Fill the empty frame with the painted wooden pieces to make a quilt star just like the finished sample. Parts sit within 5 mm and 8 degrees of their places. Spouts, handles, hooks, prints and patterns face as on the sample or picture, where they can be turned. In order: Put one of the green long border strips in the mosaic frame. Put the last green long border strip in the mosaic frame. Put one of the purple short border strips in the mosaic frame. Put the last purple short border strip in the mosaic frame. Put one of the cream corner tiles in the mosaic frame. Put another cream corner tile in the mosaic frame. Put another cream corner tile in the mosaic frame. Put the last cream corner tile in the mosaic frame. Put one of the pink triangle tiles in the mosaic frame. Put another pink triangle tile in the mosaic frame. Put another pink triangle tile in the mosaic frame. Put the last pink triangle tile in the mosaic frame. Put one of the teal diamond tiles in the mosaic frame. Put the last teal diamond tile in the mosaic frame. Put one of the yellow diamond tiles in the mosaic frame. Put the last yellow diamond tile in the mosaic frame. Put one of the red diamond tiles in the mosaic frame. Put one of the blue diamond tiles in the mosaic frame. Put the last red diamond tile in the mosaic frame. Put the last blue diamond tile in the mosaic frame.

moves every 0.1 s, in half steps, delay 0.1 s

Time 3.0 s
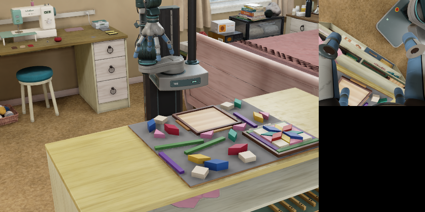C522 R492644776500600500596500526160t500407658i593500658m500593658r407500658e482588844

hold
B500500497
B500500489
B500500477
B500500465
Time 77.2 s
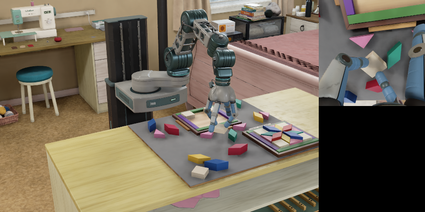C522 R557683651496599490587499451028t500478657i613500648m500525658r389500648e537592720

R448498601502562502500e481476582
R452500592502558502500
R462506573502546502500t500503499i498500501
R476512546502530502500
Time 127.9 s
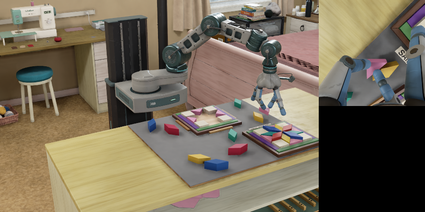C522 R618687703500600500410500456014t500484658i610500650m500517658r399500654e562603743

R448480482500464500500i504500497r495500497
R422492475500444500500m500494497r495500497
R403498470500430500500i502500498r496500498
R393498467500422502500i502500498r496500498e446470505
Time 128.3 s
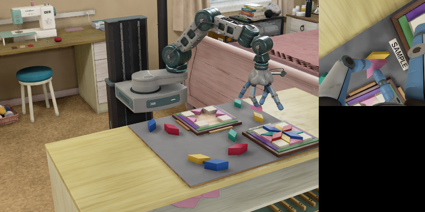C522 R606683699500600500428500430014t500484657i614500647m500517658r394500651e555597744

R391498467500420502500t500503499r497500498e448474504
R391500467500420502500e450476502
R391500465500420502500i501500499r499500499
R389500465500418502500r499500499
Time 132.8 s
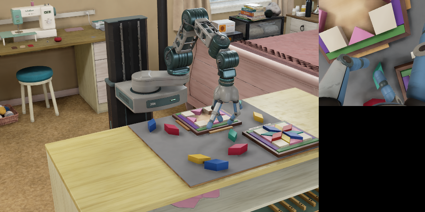C522 R567687663499600501581501441021t500480657i624500638m500520657r376500639e540594723

R521502460498470498500
R510502481500486500500
R503502494
hold
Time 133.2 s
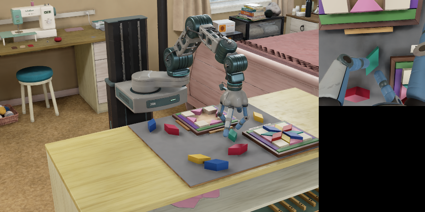C522 R572688653500600501593501463021t500480657i624500638m500520657r376500639e542599714

R498500500498500498500
hold
hold
hold
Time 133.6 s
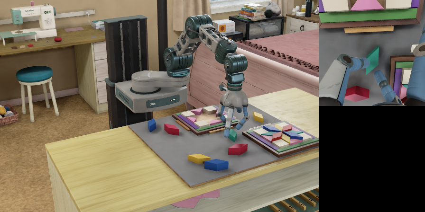C522 R573688653500600500593500464021t500480657i624500638m500520657r376500639e542599714

R500504500
R500508500
R500518500
R500524500
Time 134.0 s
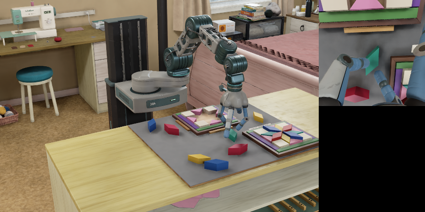C522 R573689653500600500593500463021t500480657i624500638m500520657r376500639e542599714

R500522500
R500512500
R500504500
hold
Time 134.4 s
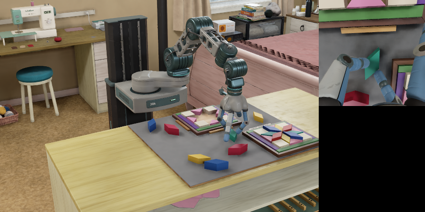C522 R573693653500600500593500463021t500480657i624500638m500520657r376500639e543600713

Rt500505500m500495500
R500500500
Rt500505500m500495500
R500502500t500505500m500495500
Rt500502499m500496498
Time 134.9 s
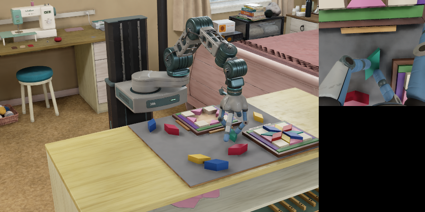C522 R573693653500600500593500463014t500484658i624500638m500517658r376500639e543600713

Rt500505497i498500502m500492496r502500502
Rt500508495i494500505m500487493r506500505
Ri493500506m500487493r507500506
Ri493500506r507500506
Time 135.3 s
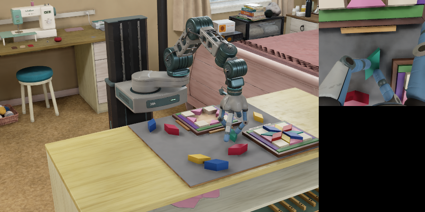C522 R573693653500600500593500463014t500484658i620500641m500516658r380500642e543600713

Ri493500505r507500505
Ri493500505r507500505
Ri493500505r507500505
Ri493500505r507500505
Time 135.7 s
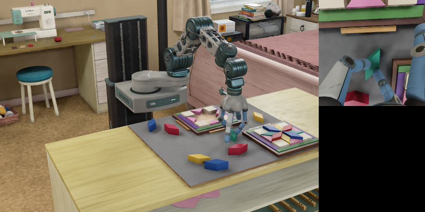C522 R573693653500600500593500463014t500484658i612500648m500517658r388500648e543600713

Ri493500505r507500504
R498498500t500507496i496500502m500489494r503500502
R498490500t500506497i500500499m500491495r501500501
R500472500m500492496r501500501
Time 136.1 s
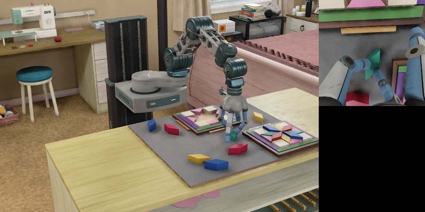C522 R573693653500600500593500463014t500484657i605500653m500517658r394500652e543600713

R500450500t500505498i498500501r498500499
R495446506502506500500t500504498m500493497r494500496
R487460517502516500500i499500501r492500494
R473478534500534500500i502500499r493500495
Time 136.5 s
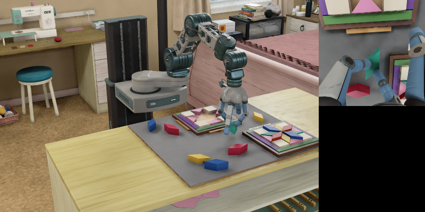C522 R572684654500600500592500461014t500484657i604500653m500517658r391500650e541597715

R458490554500554500500i504500498m500494497e481476558
R446496571500568502500i504500497r497500498
R440500577500574502500t500503499i503500498r498500498
R438500579502578500500i503500498
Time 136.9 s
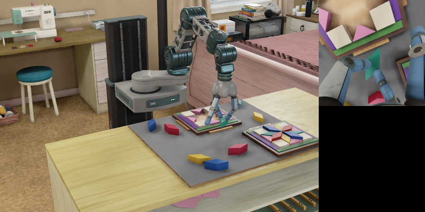C522 R563682666500600499569500427014t500484657i608500651m500517658r386500646e537592726

R438500579502580500500
R439498581502580502500r499500499
R440500579500578502500i501500499
R442500575500574500500r499500499
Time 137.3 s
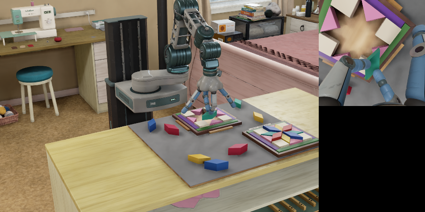C522 R550682683500600500518500402014t500484658i610500649m500517658r384500645e530585742

R446500571502570500500
R457504556502556502500
R473512536502536502500
R485516517502518502500r501500501
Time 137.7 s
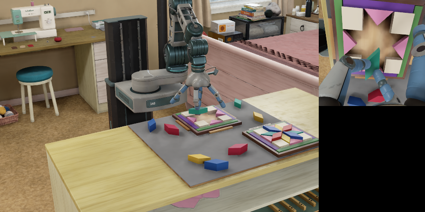C522 R539682696500600499472500404014t500484658i611500648m500517658r384500645e524581756

R495514506
R498510500
R500504500500500500500r499500499
hold
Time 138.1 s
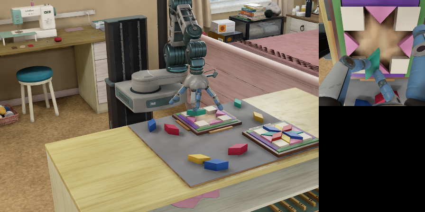C522 R538685697500600500468500405014t500484658i611500648m500517658r384500646e524581756

hold
R500500500
R500502500
R500508500
R500514500
R500520498
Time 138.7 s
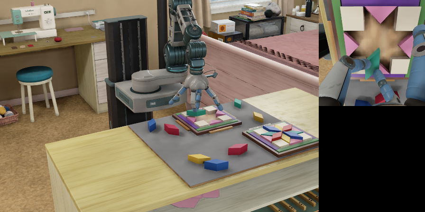C522 R538686698500600500467500405014t500484658i611500648m500517658r383500645e524581756

R500524498
R500522500
R500516500
R498508500
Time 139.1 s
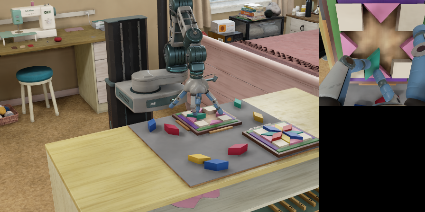C522 R538690697500600500467500405014t500484658i611500648m500517658r383500645e525582753

hold
R496500500
Ri501500500m500495498
Rt500502499i504500497m500497499r498500498
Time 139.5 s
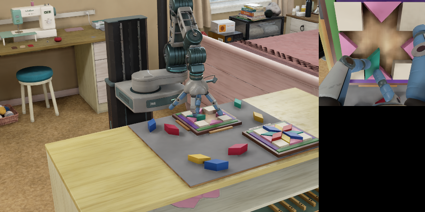C522 R538691697500600500468500405014t500484658i611500648m500517658r383500645e525582753

Rt500498499i509500493m500501499r495500495
Rt500496500i512500491m500503500r494500495
Rm500504500r494500495
Rm500503500
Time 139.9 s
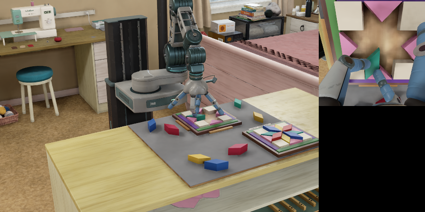C522 R538691697500600500467500405016t500482657i619500643m500517657r380500641e525582753

Ri502500498m500501500
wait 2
R500494500
R502488502
R511482507500504500500
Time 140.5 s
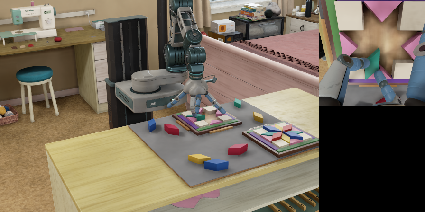C522 R538691697500600500467500405021t500480658i624500638m500520657r376500638e525582753

R524480518500510500500
R545486534500518500500
R566496551500524500500
R581500561500528500500
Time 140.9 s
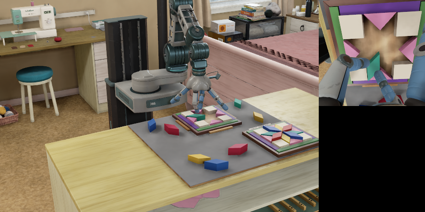C522 R543687701500600500461500408021t500480658i624500638m500520657r376500638e525581757

R588500567500532500500
R590500571500534498500
R590500571500534498500e519510531
R590500569500532498500
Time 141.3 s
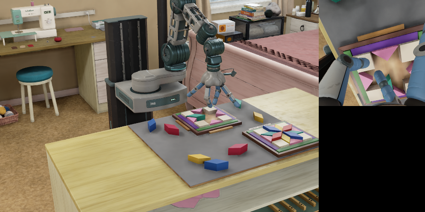C522 R561688715500600500441500419021t500480658i624500638m500520657r376500638e528581764

R590500569500532500500
R590500567500534498500
R588500565500532498500
R573500556502526498500
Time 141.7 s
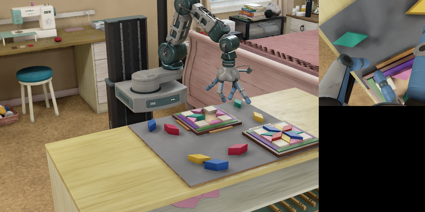C522 R580688729499600500423499436021t500480658i624500638m500520657r376500638e534583769

R556502541502520498500
R532502523500514498500
R515502513
hold
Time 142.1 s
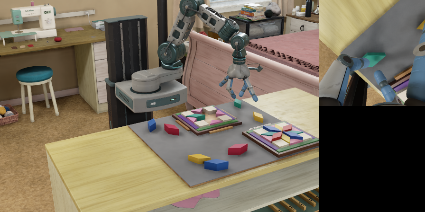C522 R592688739500600500414500448021t500480658i624500638m500520657r376500638e539585771

hold
hold
hold
hold
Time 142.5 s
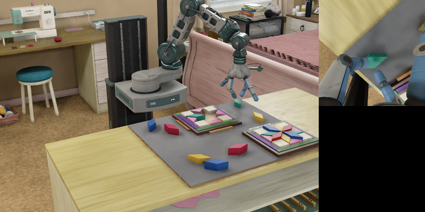C522 R592688740500600500414500449021t500480658i624500638m500520657r376500638e539585771

R500504498
R498508498
R498518500
R500524500
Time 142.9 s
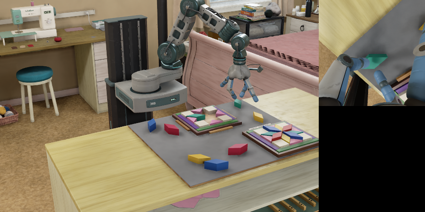C522 R592689739500600500414500449021t500480658i624500638m500520657r376500638e540586771

R500520500
R500512500
hold
R500502500
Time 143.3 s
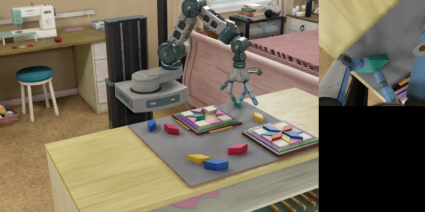C522 R592693739500600500414500449021t500480658i624500638m500520657r376500638e541587770

Rt500505500m500495500
hold
Rt500506500m500495500
Rt500506500m500495500
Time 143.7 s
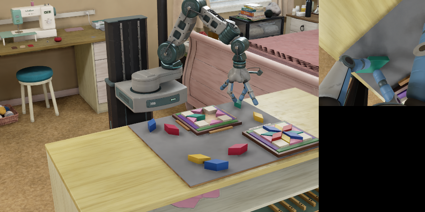C522 R592693740500600500414500449014t500484658i624500638m500517658r376500638e541587770

Rt500502498m500497498
Rt500505497i498500502m500492496r502500502
Rt500508495i494500505m500487493r506500505
Ri493500506m500487493r507500506
